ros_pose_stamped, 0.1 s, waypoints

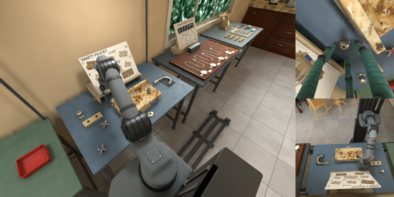R 681 -138 73, 1 -1 -100, -100 -2 -1, 66. Base. Camera -3 114 806, 49 -46 -74, -69 -73 0
pose: {position: {x: 0.6807, y: -0.1378, z: 0.0729}, orientation: {x: 0.715, y: -0.699, z: 0.007, w: 0.001}}
gripper: {position: 0.0659}
base: {forward: 0.0000, left: 0.0000, turn_left: 0.000}

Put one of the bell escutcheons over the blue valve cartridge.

pose: {position: {x: 0.6807, y: -0.1378, z: 0.0689}, orientation: {x: 0.712, y: -0.702, z: 0.004, w: 0.000}}
